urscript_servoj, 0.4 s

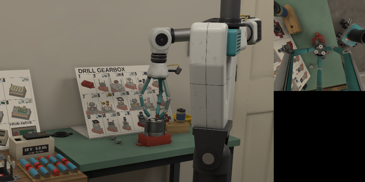R joints 75 104 -79 129 -92 84 115, 278 -415 116, 2 -3 -100, -1 100 -3, 41, tips 0 -27 199, 24 13 200, -23 13 199. Torso joints 386. Base. Camera -153 1188 500, 30 -94 -18, -95 -31 4
servoj([1.3148, 1.8129, -1.3768, 2.2586, -1.6132, 1.4697, 2.0135])
rq_move(195)
set_thumb([0.000, -0.027, 0.199])
set_index([0.024, 0.013, 0.200])
set_middle([-0.023, 0.013, 0.199])
set_torso([0.386])
set_base([0.000, 0.000, 0.0000])

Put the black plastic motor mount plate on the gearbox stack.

servoj([1.3062, 1.8106, -1.3862, 2.2586, -1.6246, 1.4550, 2.0171])
rq_move(192)
set_thumb([0.000, -0.030, 0.199])
set_index([0.026, 0.015, 0.200])
set_middle([-0.026, 0.015, 0.199])
